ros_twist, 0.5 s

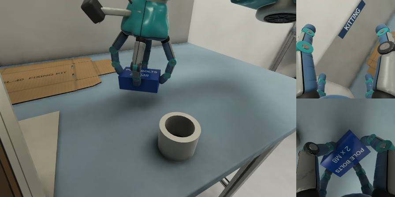R 371 -190 69, 10 11 -99, 70 -71 -1, 44, tips 0 -30 123, 43 0 123, 0 27 123, -44 0 123. L 385 286 462, 76 -64 -7, -65 -76 -8, 126, tips 0 73 123, 73 0 123, 0 -73 123, -73 0 123. Base. Head -35 35. Camera 148 -51 192, 66 -47 -58, -58 -81 0

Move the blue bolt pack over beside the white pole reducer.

right_twist: {linear: {x: -0.034, y: 0.118, z: -0.070}, angular: {x: 0.01, y: 0.00, z: 0.39}}
right_gripper: {position: 0.029}
right_thumb: {thumb_x: 0.000, thumb_y: 0.000, thumb_z: 0.000}
right_index: {index_x: 0.000, index_y: 0.000, index_z: 0.000}
right_middle: {middle_x: 0.000, middle_y: 0.000, middle_z: 0.000}
right_ring: {ring_x: 0.000, ring_y: 0.000, ring_z: 0.000}
left_twist: {linear: {x: 0.000, y: 0.000, z: 0.000}, angular: {x: 0.00, y: 0.00, z: 0.00}}
left_gripper: {position: 0.126}
left_thumb: {thumb_x: 0.000, thumb_y: 0.000, thumb_z: 0.000}
left_index: {index_x: 0.000, index_y: 0.000, index_z: 0.000}
left_middle: {middle_x: 0.000, middle_y: 0.000, middle_z: 0.000}
left_ring: {ring_x: 0.000, ring_y: 0.000, ring_z: 0.000}
cmd_vel: {linear: {x: 0.000, y: 0.000}, angular: {z: 0.000}}
head: {pan: 0.00, tilt: 0.00}
